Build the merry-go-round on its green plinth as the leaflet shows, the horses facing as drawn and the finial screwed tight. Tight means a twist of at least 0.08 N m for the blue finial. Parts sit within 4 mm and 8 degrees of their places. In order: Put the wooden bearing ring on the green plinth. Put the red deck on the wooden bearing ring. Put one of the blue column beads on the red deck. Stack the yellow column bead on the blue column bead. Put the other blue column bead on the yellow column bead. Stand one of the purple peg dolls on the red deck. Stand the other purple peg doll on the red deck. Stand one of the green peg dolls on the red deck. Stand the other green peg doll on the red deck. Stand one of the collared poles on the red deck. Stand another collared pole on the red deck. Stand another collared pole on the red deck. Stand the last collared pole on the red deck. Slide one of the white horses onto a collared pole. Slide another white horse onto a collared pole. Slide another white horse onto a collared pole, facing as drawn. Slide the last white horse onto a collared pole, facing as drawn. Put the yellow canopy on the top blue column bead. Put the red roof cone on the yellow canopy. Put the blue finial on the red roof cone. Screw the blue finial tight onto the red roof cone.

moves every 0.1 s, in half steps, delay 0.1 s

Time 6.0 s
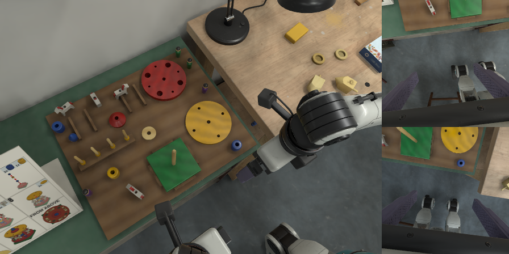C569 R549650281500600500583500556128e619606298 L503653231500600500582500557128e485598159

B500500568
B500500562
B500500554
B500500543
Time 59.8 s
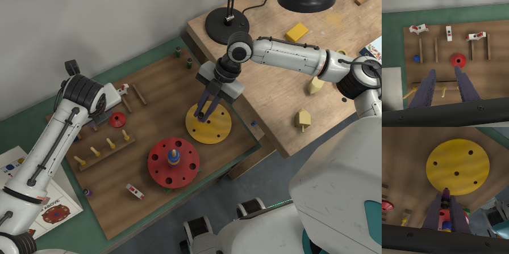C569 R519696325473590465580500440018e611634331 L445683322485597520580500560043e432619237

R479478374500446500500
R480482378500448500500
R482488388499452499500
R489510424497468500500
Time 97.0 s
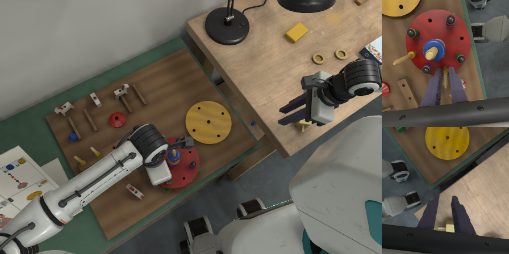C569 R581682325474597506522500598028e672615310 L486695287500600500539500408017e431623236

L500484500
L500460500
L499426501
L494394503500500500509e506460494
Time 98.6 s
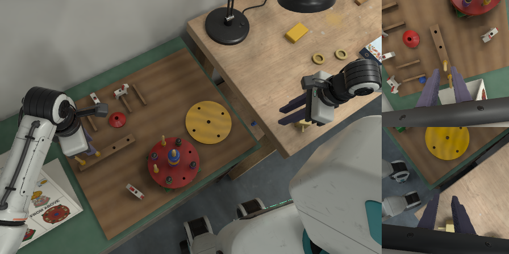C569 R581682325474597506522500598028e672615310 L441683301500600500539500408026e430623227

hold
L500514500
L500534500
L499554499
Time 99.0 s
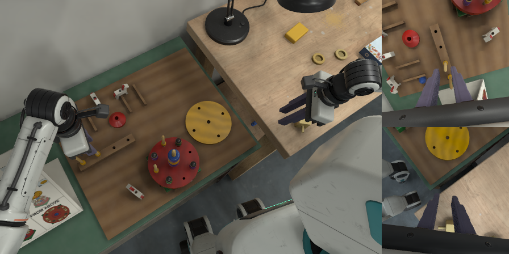C569 R581682325474597506522500598028e672615310 L441685301500600500539500408026e429623227

L499564499
L501562499
L500556500
L500540500
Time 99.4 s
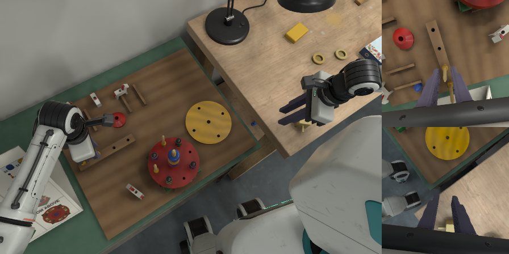C569 R581682325474597506522500598028e672615310 L441699301500600500539500408026e429627227

L500518500500500500474
L500504500
hold
hold
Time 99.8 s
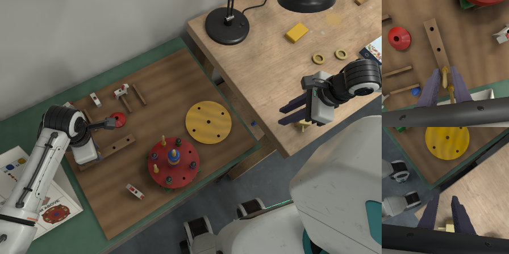C569 R581682325474597506522500598028e672615310 L441703301500600500539500408018e429628227

hold
hold
hold
L501484501
L503458500
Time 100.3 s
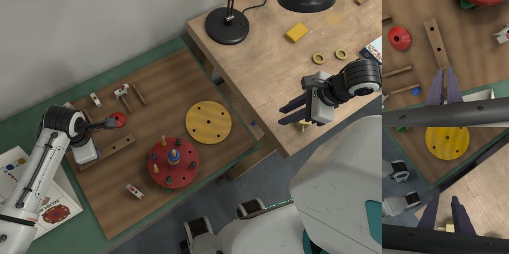C569 R581682325474597506522500598028e672615310 L440702301500600500539500408007e429628227

L531438500e501478501
L575428501e504472516
L605428503500500500500e507470530
L616430503e511468542
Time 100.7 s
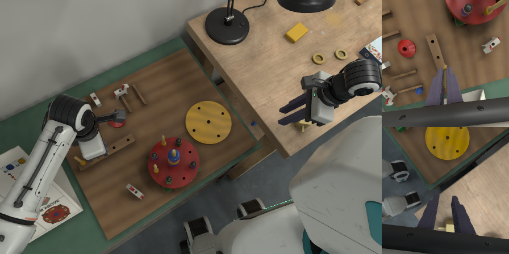C569 R581682325474597506522500598028e672615310 L451688301499600500539501408007e429624228

L619430503e517462554
L620432504e523456559
L622434503
L623438504
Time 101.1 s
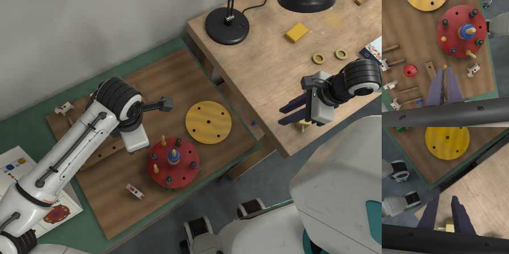C569 R581682325475597506522500598028e672615310 L477673302499600501539501408007e433616239

L626462504
L627498503e552468578
L605546503e544490566
L571592503
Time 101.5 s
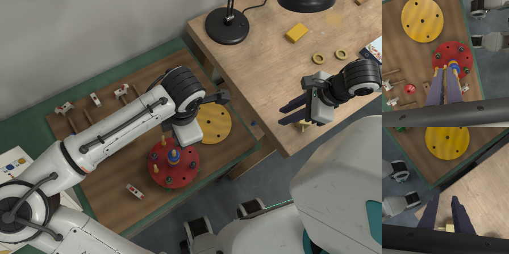C569 R581682325475597506522500598028e672615310 L504668302499600500539501408007e443607256

L538604501
L516588501
L503554500
L500522500
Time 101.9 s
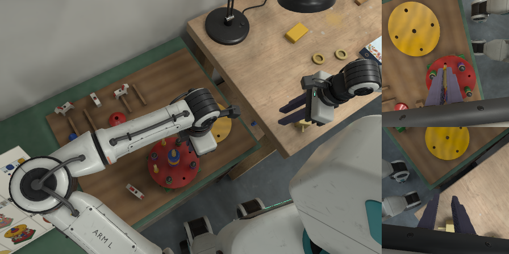C569 R581682325474597506522500598028e672615310 L512688303500600500539500408007e447613265

hold
hold
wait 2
L497504500
L497508500
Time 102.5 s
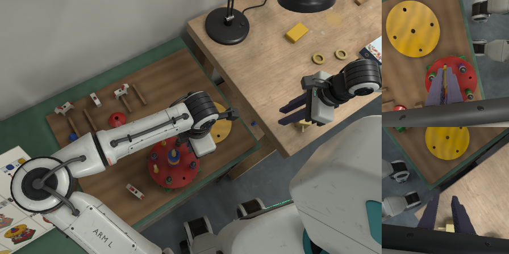C569 R581682325474597506522500598028e672615310 L512689303500600500539500408007e447615265

L500510500
L500512500
L500512500
L500512500
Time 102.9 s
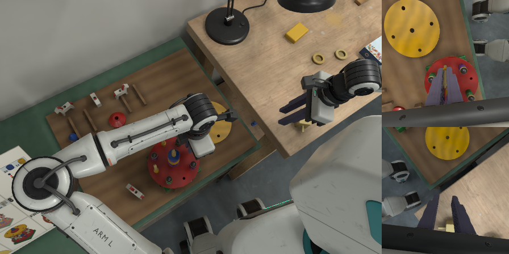C569 R581682325474597506522500598028e672615310 L512692303500600500539500408007e447616265

L500512500
L500510500
L500510500e501498501
L500508500
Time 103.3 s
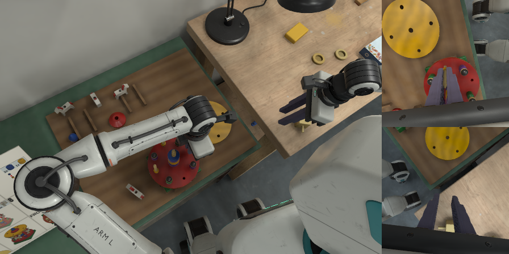C569 R581682325474597506522500598028e672615310 L512694303500600500539500408007e447617266

hold
hold
L500500500500500500510
hold
hold
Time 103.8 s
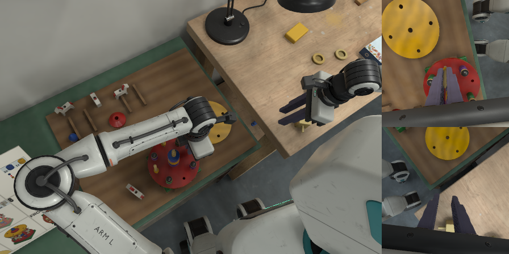C569 R581682325474597506522500598028e672615310 L512695303500600500539500408007e447617266

hold
hold
L500486500
L500462500
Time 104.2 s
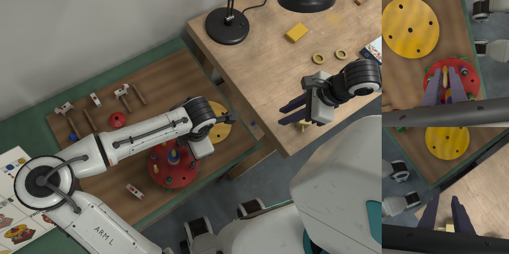C569 R581682325474597506522500598028e672615310 L512695302500600500539500408017e447617266

L499428501
L499398501500500500509
L484390499499502501500e500452477
L460396494497506503500e492454463
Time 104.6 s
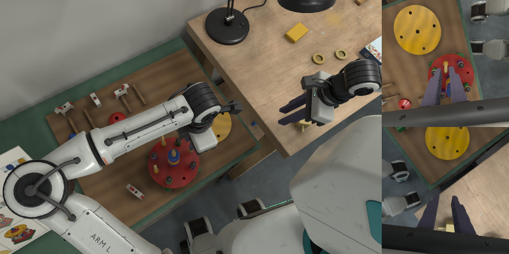C569 R581682325474597506522500598028e672615310 L511677303500600501539501408017e447611264

L426434492499510504500
L395488489497516506500
L377522487496518507500
L373532486497518508500
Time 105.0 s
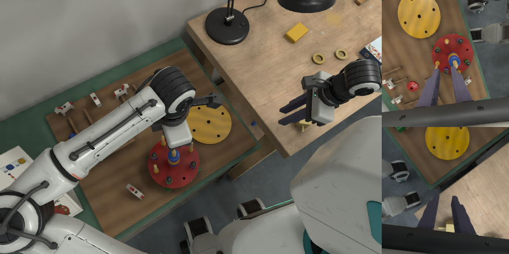C569 R581682325474596506522500598028e672615310 L493667301497600499530500405026e441608253

L374534484499518510500e465534431
L376534486499518510500e472528432
L376532489499518510500e477530438
L373534489499518510500e482530439
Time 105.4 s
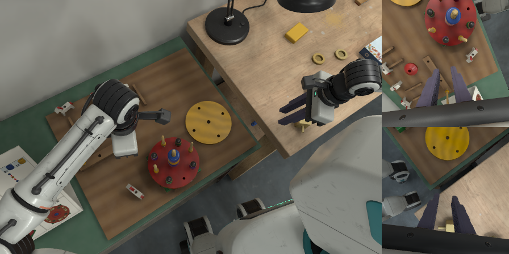C569 R581682325474596506522500598028e672615310 L465674298491600499517500401026e433616237

L374534487499520510500
L378532489500518511500
L397528490501516510500
L422520493501512507500
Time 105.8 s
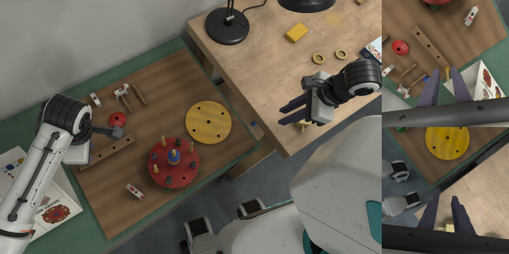C569 R581682325474596506522500598028e672615310 L439681295485599499503500400026e429622224

L455512497500506506500
L483504500
hold
hold
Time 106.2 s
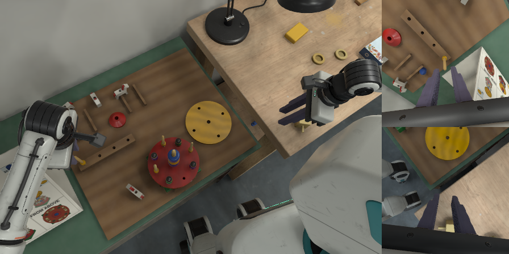C569 R581682325474597506522500598028e672615310 L430683294483598500499500400026e429625221

L500504500
L500522500
L500544500
L500558500
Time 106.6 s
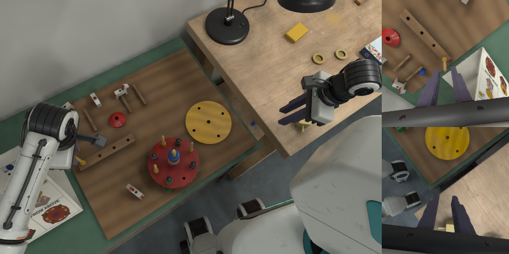C569 R581682325474597506522500598028e672615310 L430686294482598500499500400026e429625220

L499564499
L500562500
L500552500
L500530500e500500497
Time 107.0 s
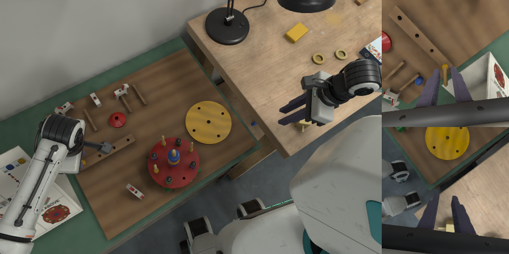C569 R581682325474597506522500598028e672615310 L430699294482598500499500400026e429628220

L500512500501500499474
hold
hold
hold
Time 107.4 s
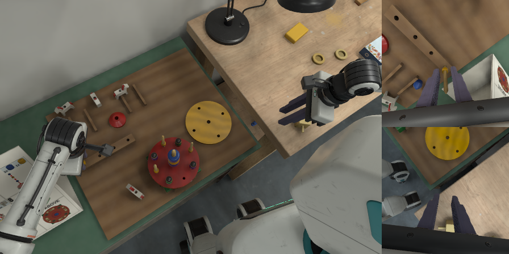C569 R581682325474597506522500598028e672615310 L430702294483599500499500400025e429628220

hold
hold
L500496500
L500474500
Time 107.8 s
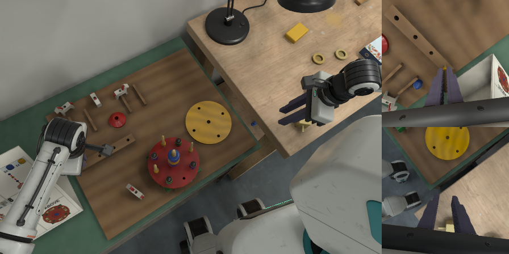C569 R581682325474597506522500598028e672615310 L430702294483599500499500400007e429628220

L504446499
L523416497500492500500
L547398493499482501500
L581410487497468500500e504468530
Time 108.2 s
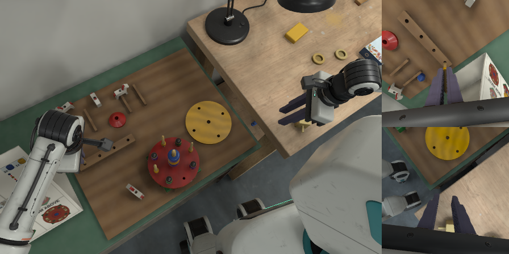C569 R581682325474597506522500598028e672615310 L434688294483598501503501400007e429626220

L607432483499458499500e508462542
L620446479497452500500
L624450480499450499500
L626450482497450497500
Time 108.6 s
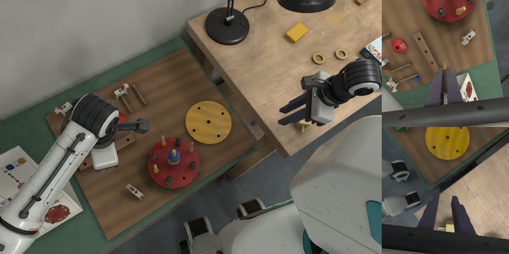C569 R581682325474597506522500598028e672615310 L457673290483598495534501406007e430619228

L626452479497452497500e530446566
L629458479499450499500
L630472480499450499500
L626508482500452497500
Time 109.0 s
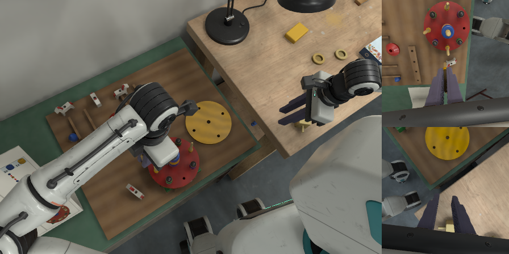C569 R581682325475597506522500598028e672615310 L484663286486598489566501425007e436608242

L615548482500456497500e541480564
L582586486499466496500e530506555
L549610493499480496500e514532545
L524600496500490497500e506536531
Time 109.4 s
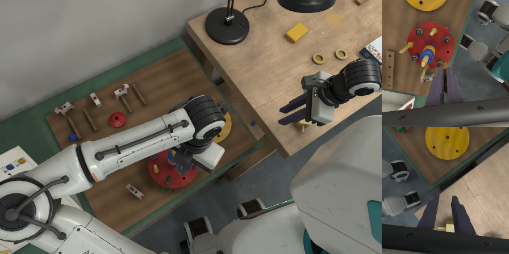C569 R581682325474597506522500598028e672615310 L505676282490598485584501446007e445604257

L510572499
L503538500
hold
hold
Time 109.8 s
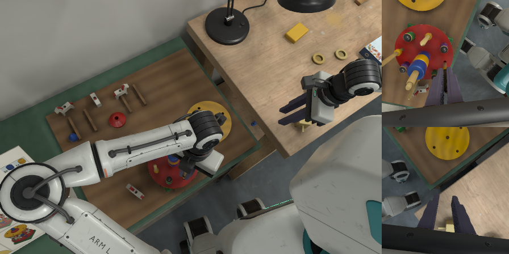C569 R581682325474597506522500598028e672615310 L507689282491598485586500449007e446610262

hold
L500502500
L500504500
L500508500
L500510500
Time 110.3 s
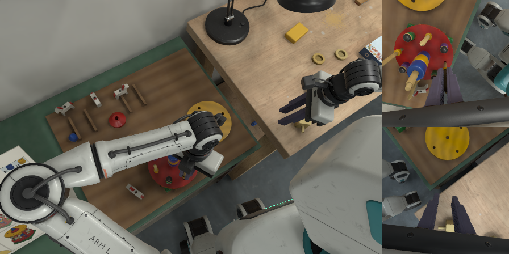C569 R581682325474597506522500598028e672615310 L507689282491598485586500449007e446610262

L501510499
L501510499
L500512500
L500512500
